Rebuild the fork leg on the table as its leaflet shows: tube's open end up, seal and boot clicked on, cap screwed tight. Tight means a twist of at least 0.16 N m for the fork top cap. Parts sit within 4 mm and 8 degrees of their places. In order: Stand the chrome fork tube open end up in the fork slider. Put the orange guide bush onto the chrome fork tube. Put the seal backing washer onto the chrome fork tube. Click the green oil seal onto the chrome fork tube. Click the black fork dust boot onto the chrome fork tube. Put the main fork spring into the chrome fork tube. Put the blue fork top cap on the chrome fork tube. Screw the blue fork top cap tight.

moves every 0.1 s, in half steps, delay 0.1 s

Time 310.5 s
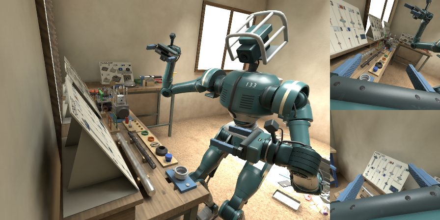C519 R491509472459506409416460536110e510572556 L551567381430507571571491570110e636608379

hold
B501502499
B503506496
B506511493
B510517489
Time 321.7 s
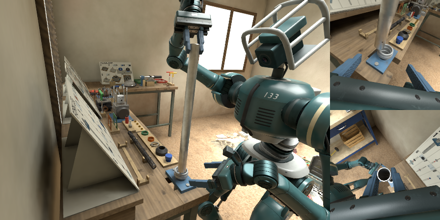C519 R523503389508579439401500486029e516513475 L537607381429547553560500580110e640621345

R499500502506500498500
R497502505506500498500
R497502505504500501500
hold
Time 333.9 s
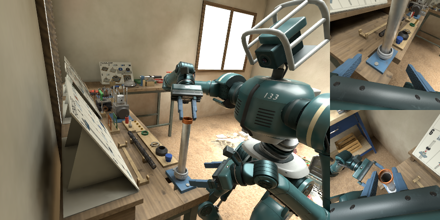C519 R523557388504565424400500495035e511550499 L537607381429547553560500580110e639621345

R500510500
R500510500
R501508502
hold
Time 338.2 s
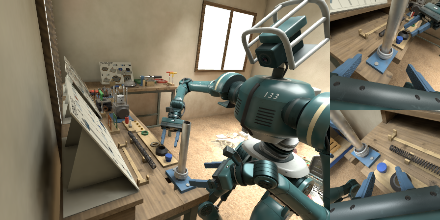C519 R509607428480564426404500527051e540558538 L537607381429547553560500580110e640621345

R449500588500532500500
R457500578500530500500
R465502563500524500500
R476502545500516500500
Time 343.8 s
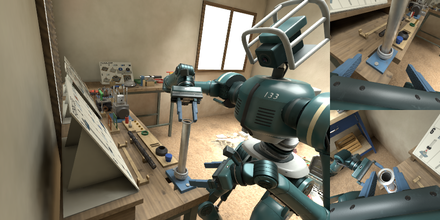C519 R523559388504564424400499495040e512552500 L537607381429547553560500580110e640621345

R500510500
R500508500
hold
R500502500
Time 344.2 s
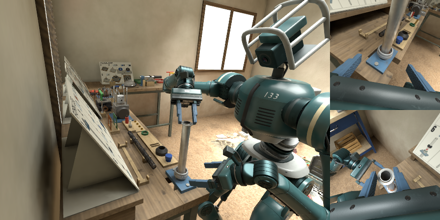C519 R523561388504564424400499495040e512553500 L537607381429547553560500580110e640621345

hold
hold
R500502500
R500518500
R500536500
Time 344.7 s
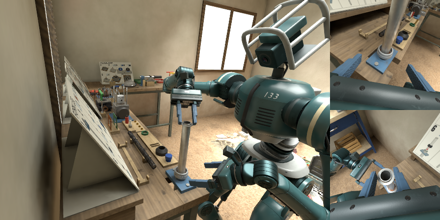C519 R523562388504564424400499495040e512553500 L537607381429547553560500580110e640621345

R500562500
R500584500
R501596502500498500500
R501602502
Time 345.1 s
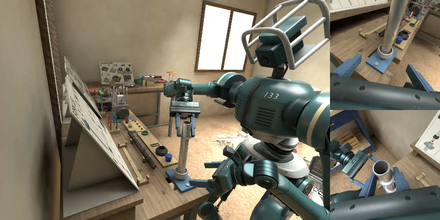C519 R523576388504565424400499494040e513559502 L537607381429547553560500580110e640621345

R500604500
R500602500
R500590500
R500576500
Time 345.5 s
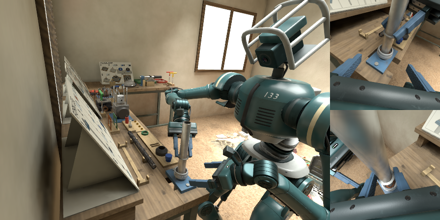C519 R523597388504565424400499494040e517569505 L537607381429547553560500580110e640621345

R500554500
R500538500
R500518500
hold
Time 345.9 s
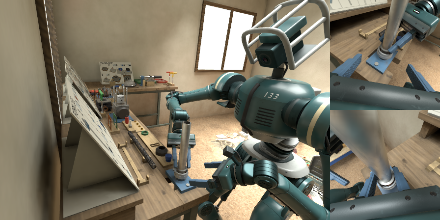C519 R523608388504565424400499494040e519575505 L537607381429547553560500580110e640621345

hold
R500500500499500498510 L500500500500500500460
R500500500499500498509 L500500500500500500460
R500500500500500500500 L500500500500500500460
L500500500500500500460
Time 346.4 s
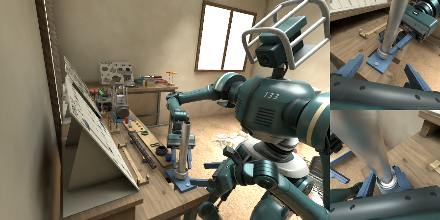C519 R523608388504564424400500494046e519576505 L537607381429547553560500580101e640621345

L500500500500500500460
L500500500500500500465
hold
hold
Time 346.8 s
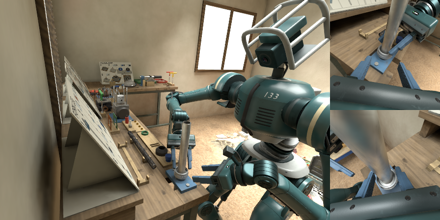C519 R523608388504565424400500494049e519576505 L537607381429547553560500580065e640621345

hold
hold
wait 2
R499498504 L498498501
R499496517 L496486501503504503500
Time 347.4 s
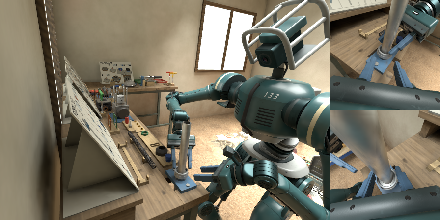C519 R523608388504565424400500494049e519576505 L537607381429547553560500580044e640621345

R498494536 L495474504506508506500
R494494562 L492460502509510510500
R488492585500502500500 L489448503512512511500
R473492598500508500500 L487444504514514512500
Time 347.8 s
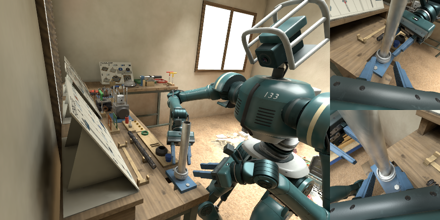C519 R522607396504565424400499494049e522573513 L536602381430542558563500577044e637620344

R460496602499514498500 L487444506514514512500
R448500604499516498500 L487444504512514513500
R443502603500518500500 L489442503512514513500e459498496
R443504601500518500500 L489444503514512511500
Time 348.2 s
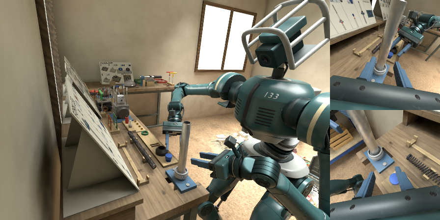C519 R515606417498564423400500503049e534563532 L534590382433530568571498570044e630619341

R441502601500518500500 L489444505514512512500
R443502601500518500500 L489444503512514513500
R443502601499518498500 L489444503512514513500
R443502601499518498500 L489444503512514511500
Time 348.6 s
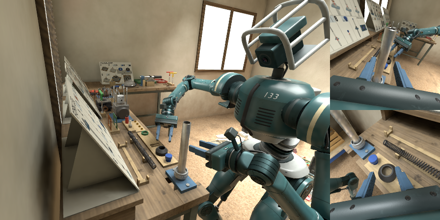C519 R504606436489564424401500514049e547553543 L532580383437519575577498564044e621619340

R443502603500518500500 L489446503512512511500
R443504603500518500500 L492456502512510511500
R445504600500518500500 L494468502509508508500
R449502593502516499500 L496482501
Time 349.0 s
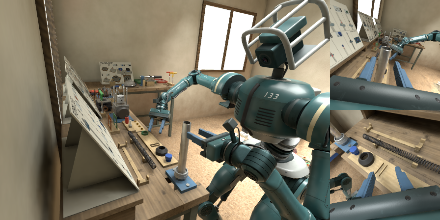C519 R491607460478564426404500529049e556545548 L529567384444506583583500556044e613617340

R454500583502516499500e519498509
R465502563500512500500e514504506
R475500543500508500500e507500502 Le498504509
R490502522
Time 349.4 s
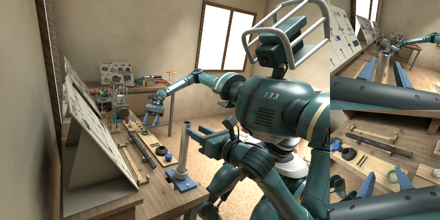C519 R482607478470564429408500539049e560543549 L529565384446504584584500554044e611616340

hold
R500500500
hold
R499502498 L499500502
R495512491 L491502513
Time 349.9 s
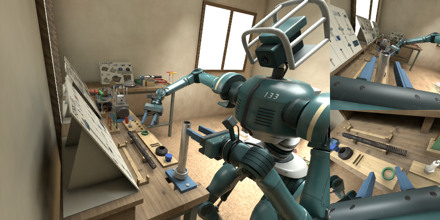C519 R480607481469564430409501540049e560543549 L529565384446504584584500554044e611617341

R492522486 L480502525
R487536479501500502500 L473502535
R485542479 L471502542
R489540485 L474502539
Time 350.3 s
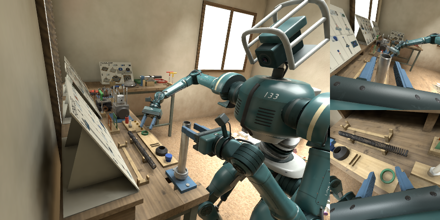C519 R478613477469564430408500540049e557545548 L525565390446504584584500554044e608617343

R496532493 L478502532
R499518498 L488502516
hold
L500500500
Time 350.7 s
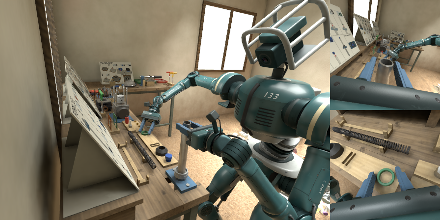C519 R477618476469564430409500540049e553548547 L521566395446504584584500554044e604616346

R500500500500498500500
hold
hold
R500498500500500500497 L500500500500500500497
hold
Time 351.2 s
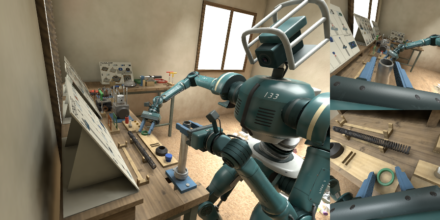C519 R477618476470564430408500540049e553548547 L521566395446504584584500554044e604616346

R500500500500500500497
L500500500500500500497
R500500500500500500497
L500500500500500500497
